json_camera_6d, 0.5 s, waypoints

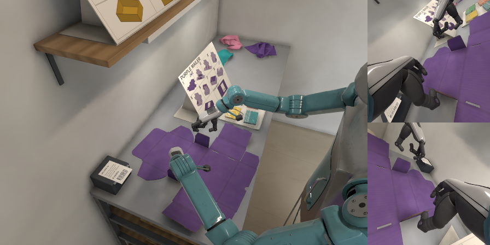R 89 44 1100, -15 74 65, -97 1 -24, 29, tips 16 17 107, 16 77 107, 6 44 75. L -24 173 963, -3 60 80, 29 77 -57, 29, tips 16 -17 107, 16 -77 107, 6 -44 74. Base. Camera 1667, -2 -73 -68
{"right": {"position": [0.089, 0.044, 1.100], "rotation": [0.185, 0.668, -0.721, -0.971, 0.012, -0.238], "gripper": 0.029, "thumb": [0.016, 0.017, 0.107], "index": [0.016, 0.077, 0.107], "middle": [0.006, 0.044, 0.075]}, "left": {"position": [-0.024, 0.173, 0.963], "rotation": [0.957, -0.212, 0.200, 0.289, 0.769, -0.570], "gripper": 0.029, "thumb": [0.016, -0.017, 0.107], "index": [0.016, -0.077, 0.107], "middle": [0.006, -0.044, 0.074]}, "base": [0.000, 0.000, 0.000]}

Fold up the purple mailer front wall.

{"right": {"position": [0.089, 0.044, 1.100], "rotation": [0.185, 0.668, -0.721, -0.971, 0.012, -0.238], "gripper": 0.030, "thumb": [0.017, 0.015, 0.107], "index": [0.016, 0.077, 0.107], "middle": [0.006, 0.044, 0.075]}, "left": {"position": [-0.024, 0.173, 0.963], "rotation": [0.957, -0.212, 0.200, 0.290, 0.769, -0.570], "gripper": 0.095, "thumb": [0.016, 0.011, 0.123], "index": [0.020, -0.105, 0.124], "middle": [0.004, -0.099, 0.126]}, "base": [0.000, 0.000, 0.000]}
